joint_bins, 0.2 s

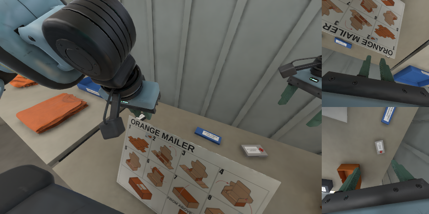R joints 141 44 -95 88 98 -106 117, 545 -303 317, 5 -16 -99, 96 28 0, 84. L joints 143 40 -82 131 98 -96 91, 397 136 321, 38 0 -93, 1 100 0, 24. Torso joints 400. Base. Camera 198 24 534, 73 22 -64, 28 -96 0

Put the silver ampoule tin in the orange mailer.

113 131 125 131 118 141 128 196 128 127 128 127 128 128 128 57 128 128 128 128
